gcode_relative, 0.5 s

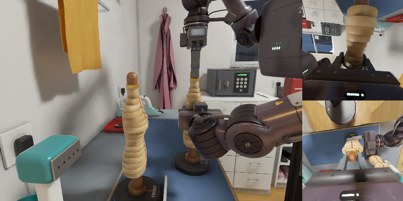R 479 -28 320, 0 0 -100, 41 91 0, 31. L 470 -38 202, -35 -94 0, 94 -35 0, 55. Base. Camera 731 435 350, -23 -95 -21, -97 24 -2

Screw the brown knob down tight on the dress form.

T1 G91 G1 X-0.2 Y-0.3 Z0.4 A-0.1 B-0.2 C-7.3 S0.0
T2 G91 G1 X0.0 Y0.0 Z0.0 A0.0 B0.0 C0.0 S45.2
